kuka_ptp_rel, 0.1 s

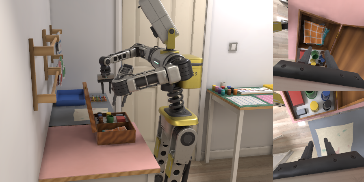R joints 104 87 -115 115 87 -82 -62, 332 -403 197, -5 0 -100, 100 0 -5, 37. L joints 74 -7 -90 104 61 -100 19, 302 -112 199, 24 -2 -97, 97 1 24, 44. Torso joints 486. Base. Camera 572 1535 716, -22 -94 -25, -98 22 2

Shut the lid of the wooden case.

L: PTP_REL {A1 0.26, A2 -0.20, A3 0.84, A4 -0.17, A5 0.14, A6 -0.82, A7 1.85}
